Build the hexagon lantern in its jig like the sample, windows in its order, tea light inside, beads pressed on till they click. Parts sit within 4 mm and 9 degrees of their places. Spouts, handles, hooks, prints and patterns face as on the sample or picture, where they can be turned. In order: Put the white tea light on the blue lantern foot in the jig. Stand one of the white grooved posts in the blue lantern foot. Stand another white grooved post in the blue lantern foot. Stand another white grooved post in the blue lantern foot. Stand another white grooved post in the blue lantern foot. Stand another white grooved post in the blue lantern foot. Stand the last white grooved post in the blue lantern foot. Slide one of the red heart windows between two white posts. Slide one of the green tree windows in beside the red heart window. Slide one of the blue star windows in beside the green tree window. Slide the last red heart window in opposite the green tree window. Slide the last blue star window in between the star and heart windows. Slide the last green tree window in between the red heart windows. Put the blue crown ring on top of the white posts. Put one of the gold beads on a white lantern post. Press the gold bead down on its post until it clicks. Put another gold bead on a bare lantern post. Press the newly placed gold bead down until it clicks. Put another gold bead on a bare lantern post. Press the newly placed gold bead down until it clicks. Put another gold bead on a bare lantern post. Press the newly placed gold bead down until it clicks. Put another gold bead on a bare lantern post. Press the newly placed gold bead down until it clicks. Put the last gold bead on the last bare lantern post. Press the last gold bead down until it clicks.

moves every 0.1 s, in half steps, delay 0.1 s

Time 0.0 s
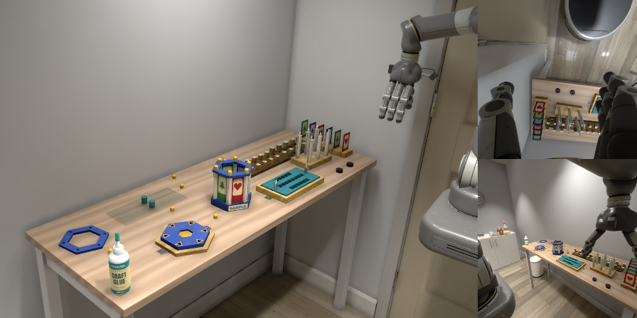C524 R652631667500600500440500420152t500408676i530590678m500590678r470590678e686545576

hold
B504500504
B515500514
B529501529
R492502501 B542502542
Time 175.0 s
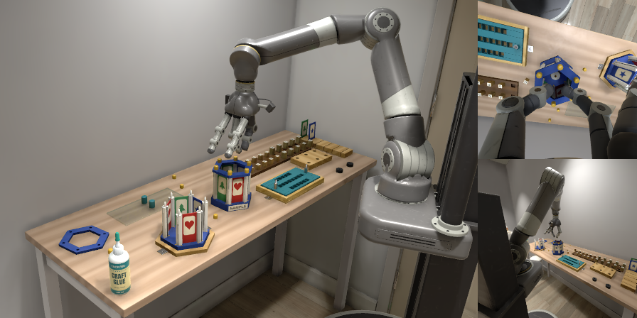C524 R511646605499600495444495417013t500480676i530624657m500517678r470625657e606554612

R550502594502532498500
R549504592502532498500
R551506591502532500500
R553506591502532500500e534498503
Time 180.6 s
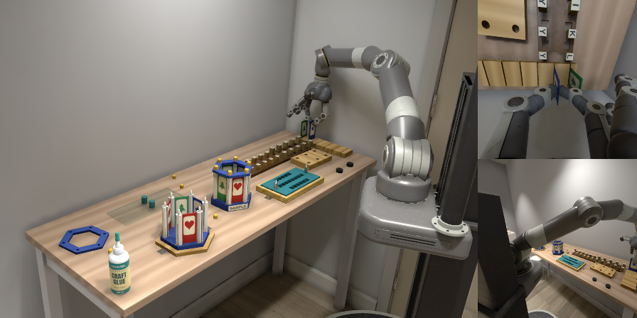C524 R589670743493600506425491566000t500489676i530605672m500509678r470605672e631591649

R478446464498510500500r500495502
R464452441498522498500t500507497r500495502
R454456420496534498500r500495502e504434455
R449462411494538501500r500496502e503436451
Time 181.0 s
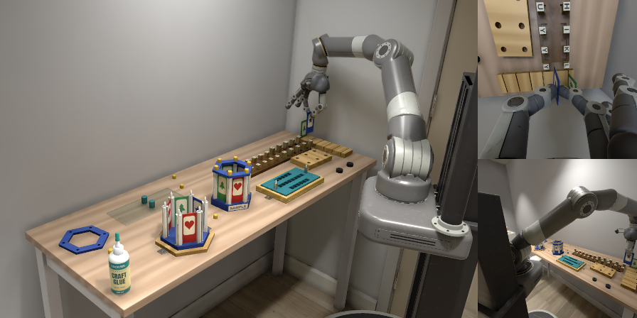C524 R583659733495600506435492575000t500489676i530603673m500509678r470598675e630581643

R451468410494538501500e495440448
R446472407496536500500e489442447
R446472405496536500500e487446447
R448474405494538501500e485452449
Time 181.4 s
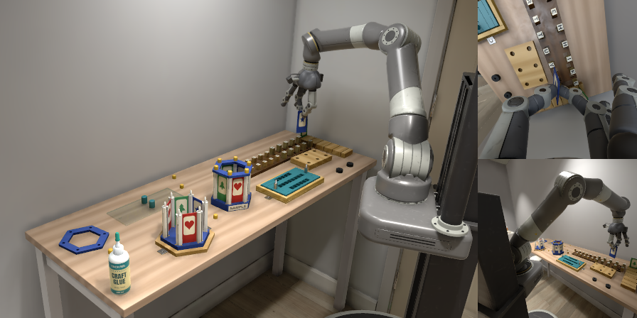C524 R571652713496600505459494591000t500489676i530603673m500509678r470595676e629567631

R448478407494538499500e483456449
R448480405496536498500e479460448
R448480403496536500500e478462446
R450480405496538500500e479466448
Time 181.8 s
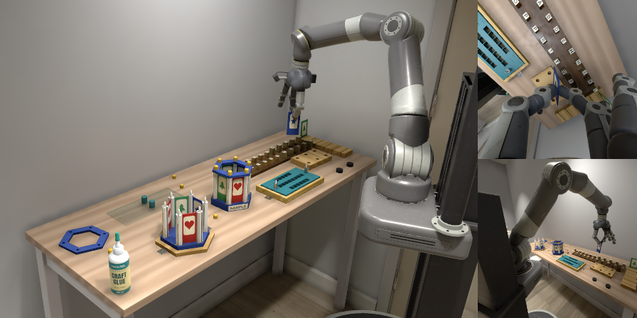C524 R560647692497600503486497599000t500489676i530603673m500509678r470595676e625556619

R448482405496538498500e477470450
R448484405496536498500e477474452
R448484403496536498500e479476452
R450484403496536498500
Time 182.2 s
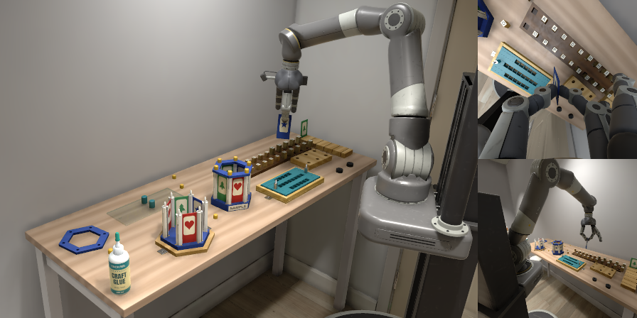C524 R549643671499600501515499599000t500489676i530603673m500509678r470595676e621549607

R450486405496536498500
R448486405496536498500
R448488403496536498500
R450488403498536498500
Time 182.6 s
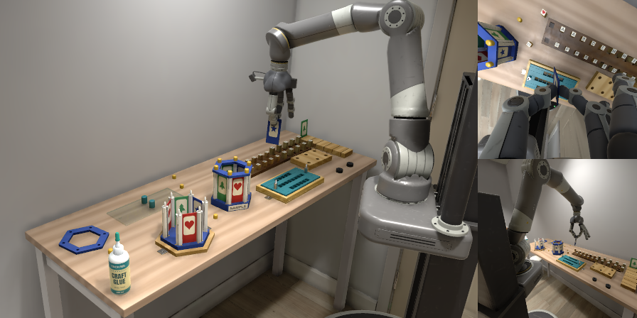C524 R538640649500600499542500591000t500489676i530603673m500509678r470595676e616545596

R450488405498536498500e487494473
R450488403498536498500
R450490405498536498500
R448490403498536498500
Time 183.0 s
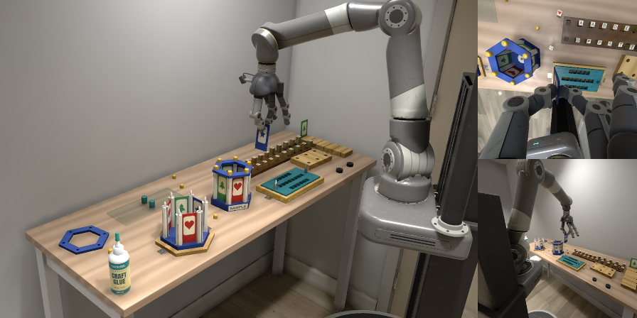C524 R527638628502600498565500576000t500489676i530603673m500509678r470595676e612543589

R448492403496536498500
R450492403496536498500
R450492403498536496500e474506503
R450494403500536496500e469508507
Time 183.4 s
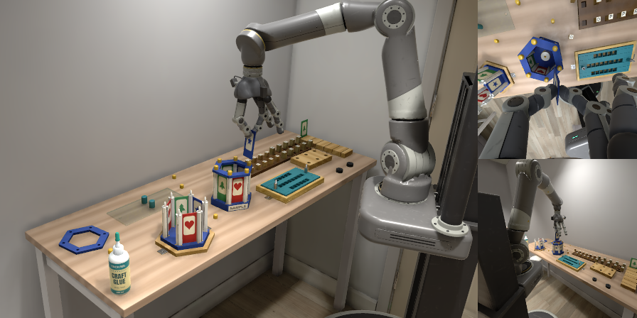C524 R515636606503600496584500555000t500489676i530603673m500509678r470595676e607543585

R448496405500536498500
R450496403498536498500
R448496403498536496500
R448498405498536496500
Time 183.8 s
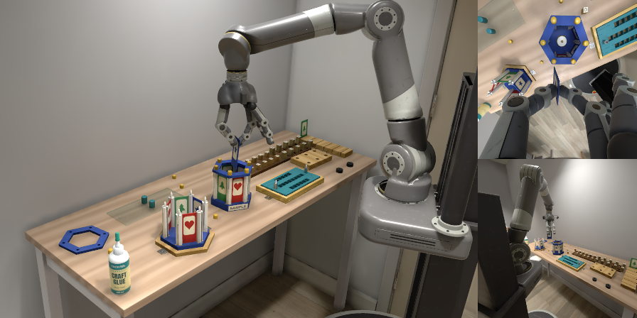C524 R504635584505600495596497529000t500489676i530603673m500509678r470595676e599545586

R448500403500538496500e445520497
R450500403500538496500e441522494
R452504406500536498500e442524488
R465506431500526498500
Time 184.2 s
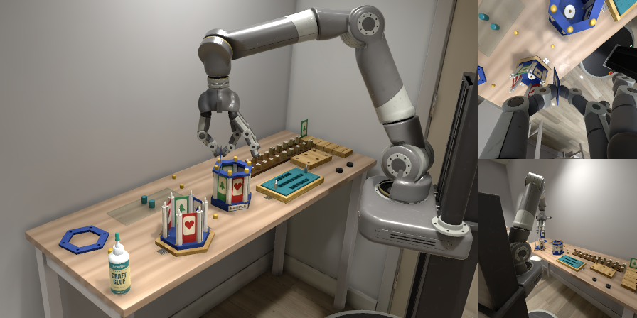C524 R492635560507600493600493498000t500489676i530603673m500509678r470595676e583551584

R477504456500518500500
R483504470498514500500e483502472
R483506470498512498500e487496449
R481506468500512500500e488496437
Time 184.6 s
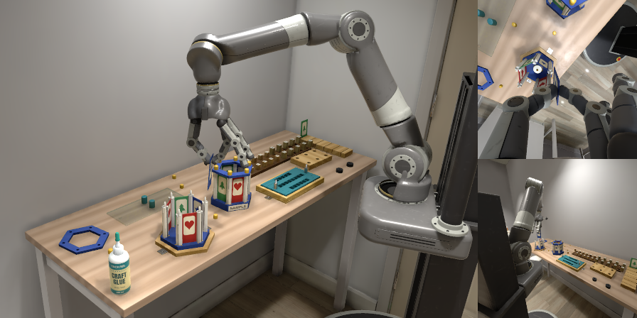C524 R488636552507599492599492487000t500489676i530603673m500509678r470595676e578553581

R483510470500510500500e490498439
R485518473500506500500e487502451
R488520479e489504469
R495512488e495502486
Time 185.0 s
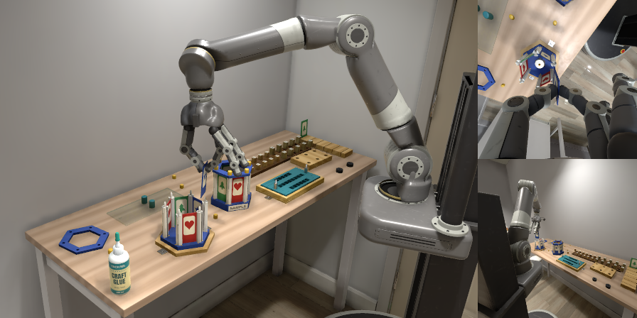C524 R484639546508599492598491481000t500489676i530603673m500509678r470595676e575553568

hold
R500498502
hold
R500502500
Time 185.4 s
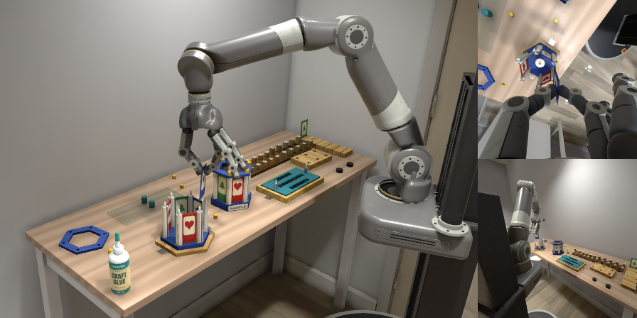C524 R483640545507599492598491481000t500489676i530603673m500509678r470595676e574553566

R500504500497500494500
R498506500497500492500
R496510502
R500512500
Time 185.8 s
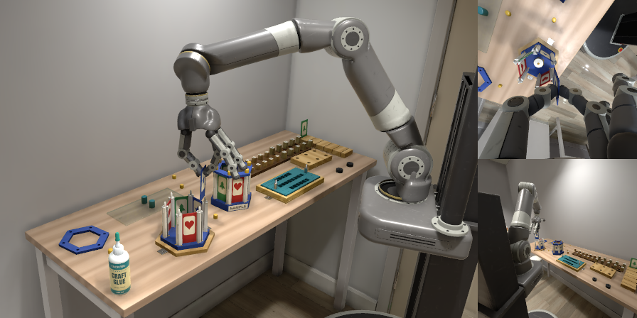C524 R483641545511599490597488481000t500489676i530603673m500509678r470595676e572554567

R502514500
R500516500
R500514500
R500510498
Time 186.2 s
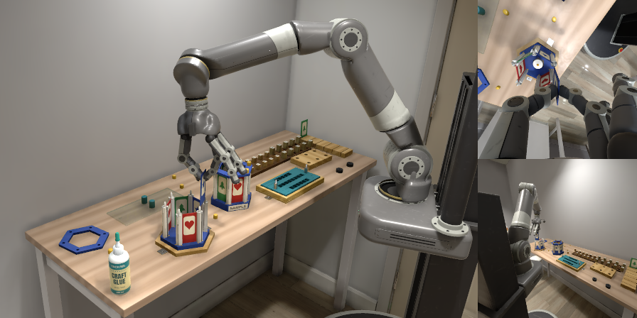C524 R483644545511599490597488481000t500489676i530603673m500509678r470595676e571555567

hold
hold
hold
R500502500500498500500
R500504500
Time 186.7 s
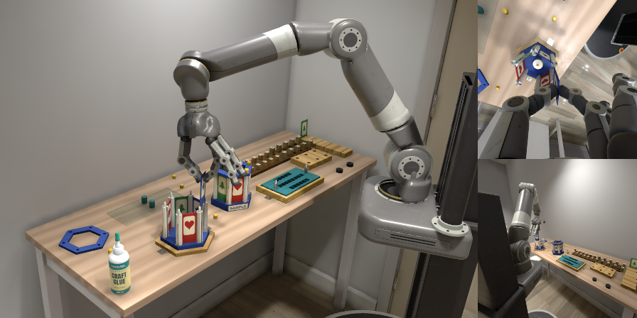C524 R483645545511599490597488481000t500489676i530603673m500509678r470595676e571555567

R500504500
R500504500
R500504500502500500500
R500502500504500500500
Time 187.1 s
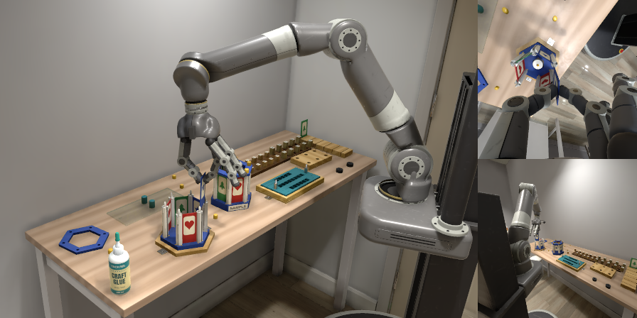C524 R483646545511599490598488482000t500489676i530603673m500509678r470595676e571555567

R500502498506500499500
R500504496506500499500e496502480
R499508494506500497500e495504472
R499508492506500497500e493504473
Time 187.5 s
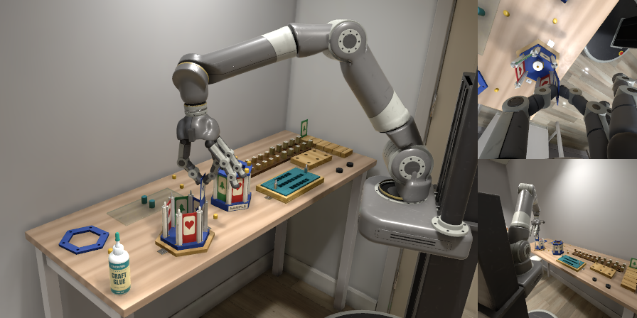C524 R483647544511599494598488481000t500489676i530603673m500509678r470595676e570556564

R498506496504500500500e496502482
hold
hold
hold
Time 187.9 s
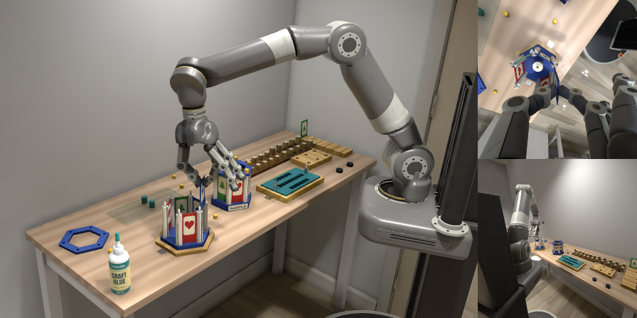C524 R483648543512599497597488481000t500489676i530603673m500509678r470595676e569556561

R502520500
R502544500e492506483
R500560500e487510473
R500564498e485512475
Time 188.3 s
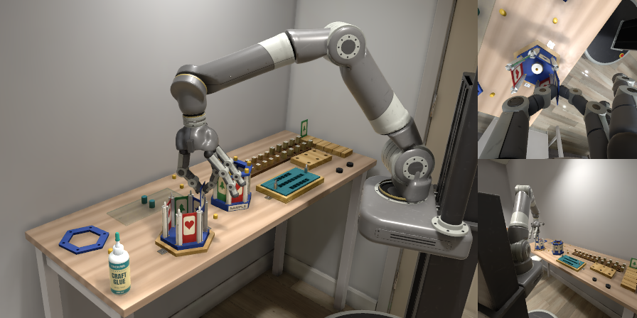C524 R483655543512599497597487481000t500489676i530603673m500509678r470595676e568557559

R500564500e484514480
R500558500e486514483
R500542500e491510487
R502526500
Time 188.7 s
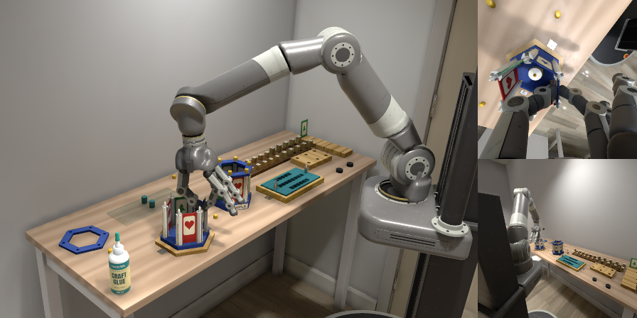C524 R483668543512599497597487481000t500489676i530603673m500509678r470595676e565560554

R500510500
R500502500
hold
hold
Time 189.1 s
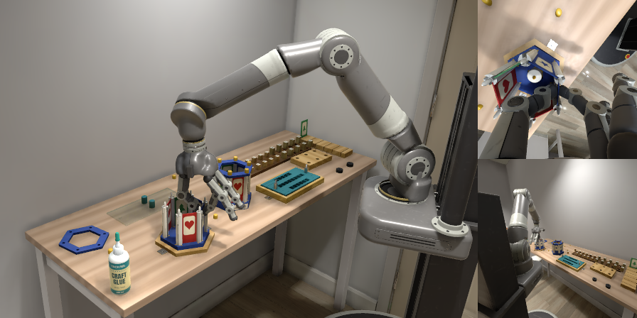C524 R483670543512599497597488481000t500489676i530603673m500509678r470595676e564561554

Rt500504499m500494498
Rt500501500m500499500
Rt500498500m500501500
Rt500497500m500503500
Rt500496499m500504499
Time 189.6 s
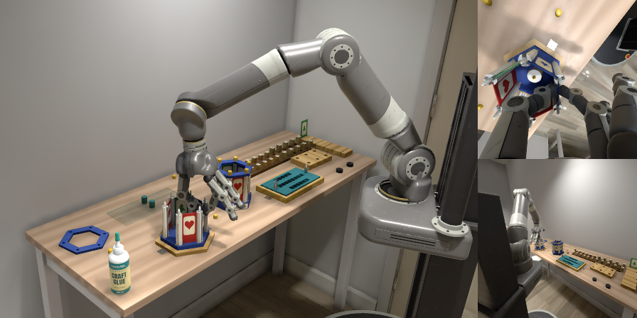C524 R483670543512599497597488481000t500488676i530603673m500511678r470595676e564561554

Rt500494500i500506496m500506500r500509496
Ri500511492r500517491
Ri500512492r500518489
Rt500498500i500513490m500501500r500515490
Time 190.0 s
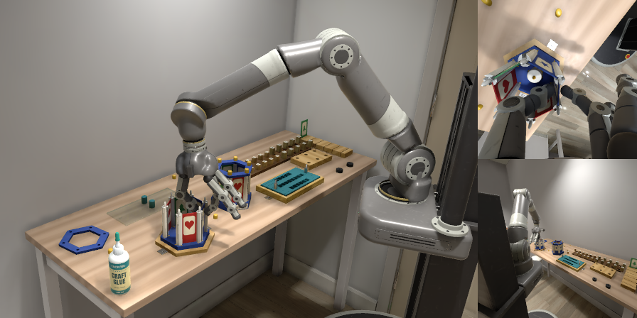C524 R483670543512599497597488481011t500482676i530610668m500516678r470607671e564561554

Ri500511491r500513490
Ri500505495r500510492
Ri500508493r500507494
Ri500508493
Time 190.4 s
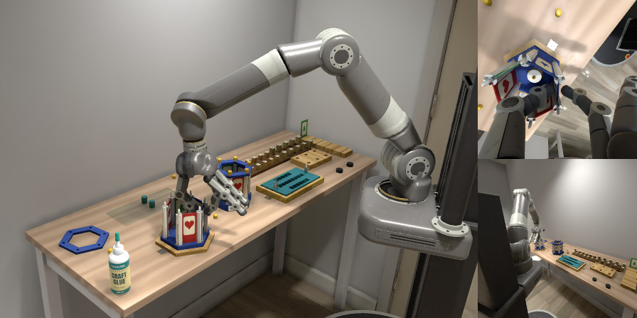C524 R483670543512599497597488481012t500481676i530618663m500517678r470622660e564561554

Ri500505496
Ri500502498
R500486500
R500460500e514490482
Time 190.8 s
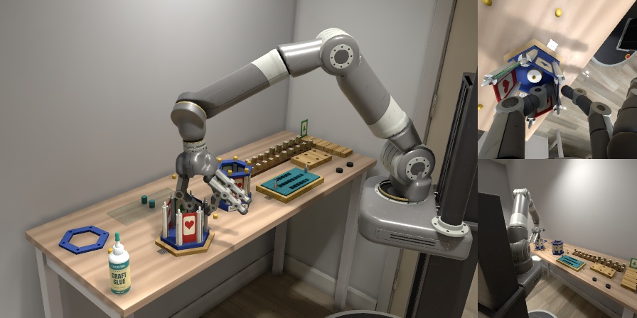C524 R483670543512599497597487481012t500481676i530624658m500517678r470624657e564561554

R503438508
R506430521502498500500
R511436549500490500500
R519450572498478500500
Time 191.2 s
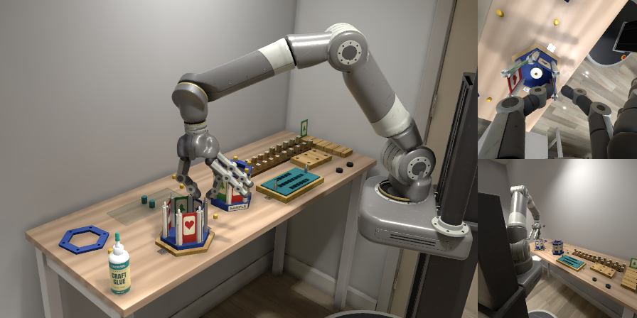C524 R484657547512599498598488483012t500481676i530625657m500517678r470624657e569557552

R527464590500468500500
R532478597500464500500
R534488599498464500500
R536494601498464500500
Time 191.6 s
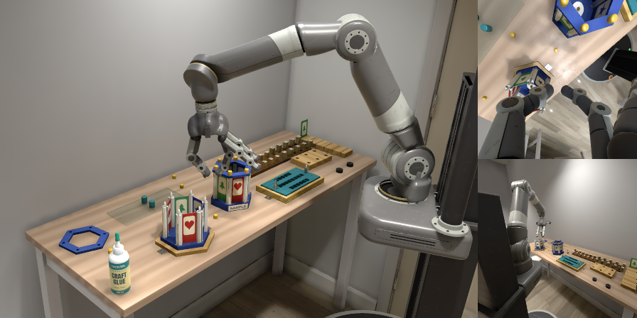C524 R490650567511599499599489507012t500481676i530625657m500517678r470624657e575552559

R538496601500464500500
R540498598500464500500
R540500598500464500500
R540500598500464500500
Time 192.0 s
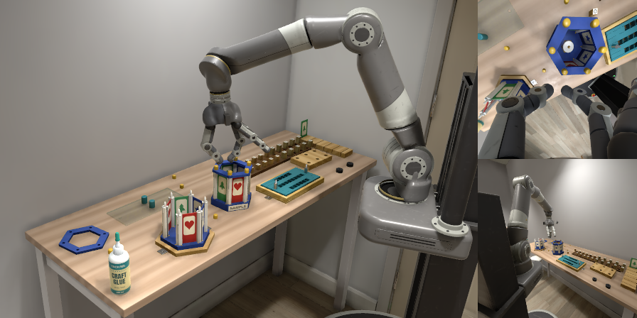C524 R498649589511599501593490534012t500481676i530625657m500517678r470624657e582549566

R542502596500464500500
R542504596500466500500
R544504596500466500500
R542504598502464500500
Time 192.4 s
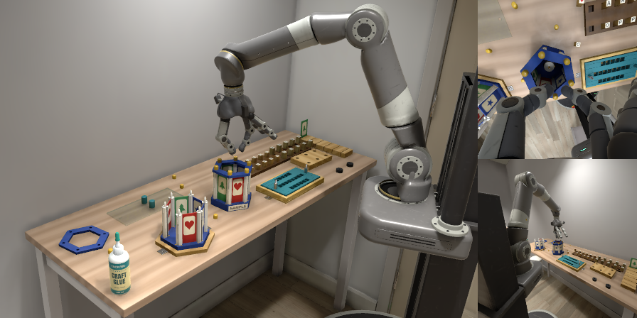C524 R508650610510599503581490558012t500481676i530625657m500517678r470624657e586547572

R544506596502464498500
R546506596500466498500
R546506596500466498500
R546506596502464498500
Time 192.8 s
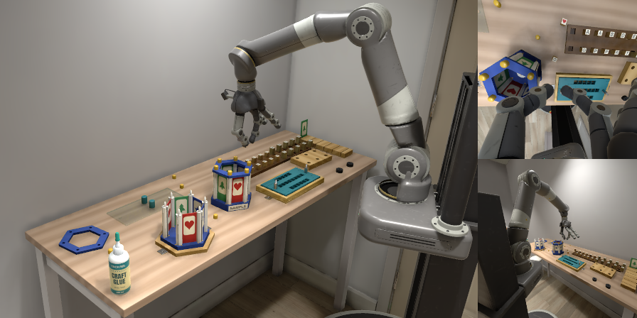C524 R517651632509599505562490578012t500481676i530625657m500517678r470624657e589547578

R546506594502464498500
R548506594500466498500
R548508596500466500500
R548508596502466498500e508508541
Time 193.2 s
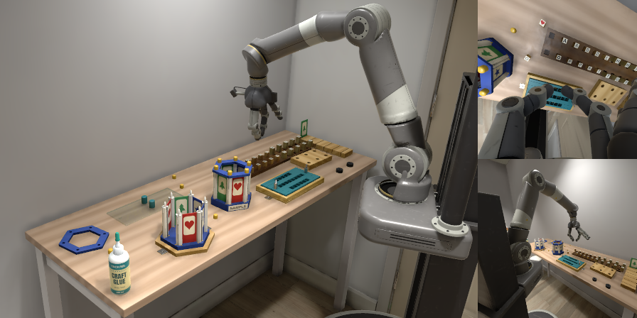C524 R529653656508599508535490593012t500481676i530625657m500517678r470624657e590548586

R548508594502466498500
R550508594502466498500
R550508594502464498500
R550508594502464498500
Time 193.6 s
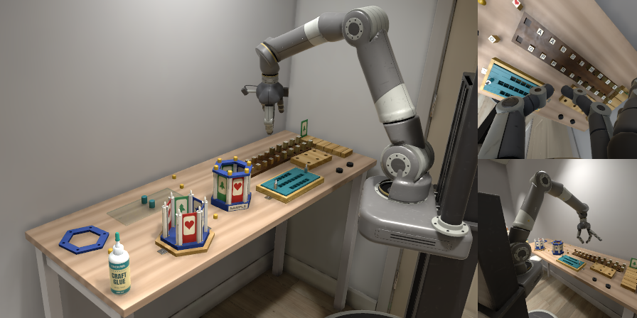C524 R538655674508599510512489599012t500481676i530625657m500517678r470624657e591550594

R550510594502466498500
R551510591502466496500
R551510591502464496500
R551510591502464496500
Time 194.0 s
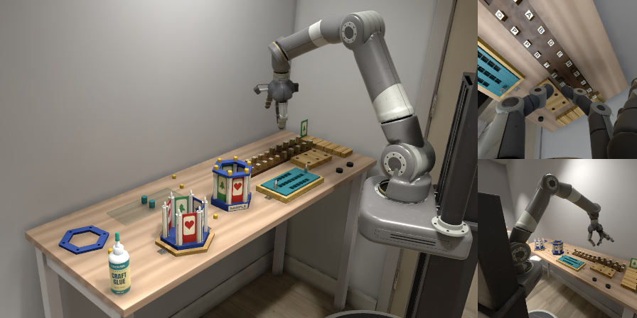C524 R550657695507599512485489598012t500481676i530625657m500517678r470624657e592555604

R551512591502466496500
R551512591502466496500
R551512591502464496500
R551512591502464496500
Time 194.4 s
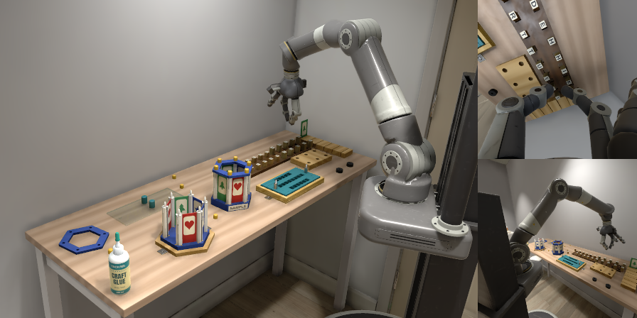C524 R561659715507599514459490591012t500481676i530625657m500517678r470624657e594562617

R553514591504464496500
R553516591504464496500
R551518589502466496500
R551520585502466496500
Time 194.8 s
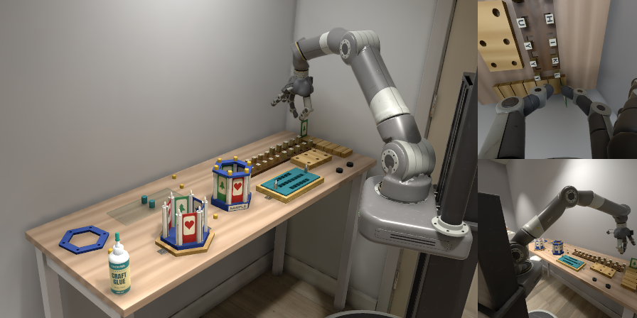C524 R572662735506598517435491576012t500481676i530625657m500517678r470624657e598572630

R543522572504474498500
R531520549504488498500
R515512527
R503506510
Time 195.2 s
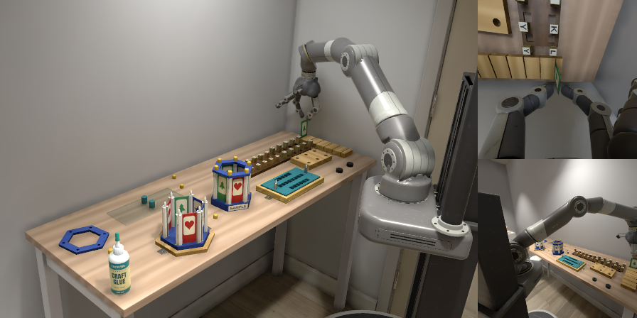C524 R581667749506598518424492565012t500481676i530625657m500517678r470624657e602584641

R502500502
hold
hold
R498516500500500502500
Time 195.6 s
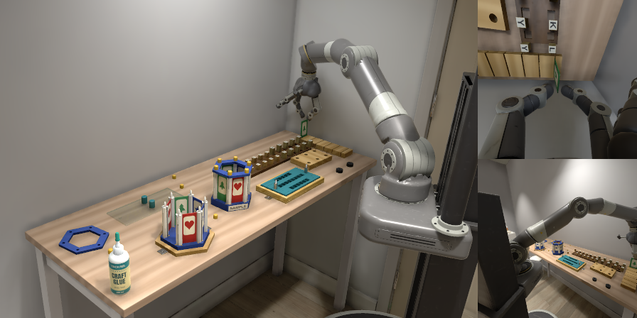C524 R581667750506598519424492565012t500481676i530625657m500517678r470624657e602586642

R500532500
R502536500
R500526500
R500512500
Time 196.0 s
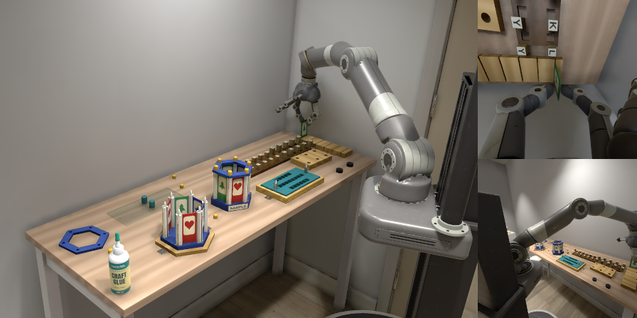C524 R581673750505598519424491565012t500481676i530625657m500517678r470624657e603587643

R500504500
hold
Rt500505500m500495500
hold
Rm500495500
